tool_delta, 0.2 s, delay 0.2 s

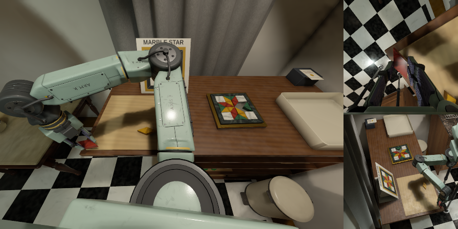R -357 440 200, 0 100 0, 53 0 85, 34. Base. Camera 1302, 0 79 61, 100 0 0

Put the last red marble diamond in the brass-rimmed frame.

R500500492500500500466 B500500500
